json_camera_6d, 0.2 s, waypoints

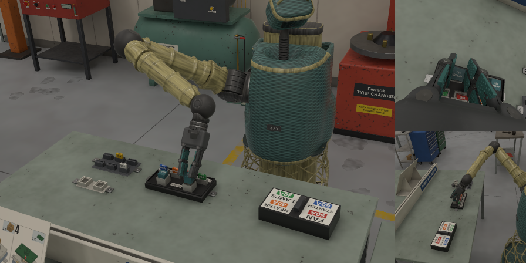R -32 138 1734, -23 97 -9, -90 -17 41, 27. Base. Camera 1049, -5 -88 -48
{"arm": {"position": [-0.032, 0.138, 1.734], "rotation": [-0.382, -0.175, -0.907, -0.896, -0.171, 0.411], "gripper": 0.027}, "base": [0.000, 0.000, 0.000]}

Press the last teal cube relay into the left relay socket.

{"arm": {"position": [-0.032, 0.148, 1.740], "rotation": [-0.383, -0.178, -0.906, -0.894, -0.175, 0.413], "gripper": 0.000}, "base": [0.000, 0.000, 0.000]}
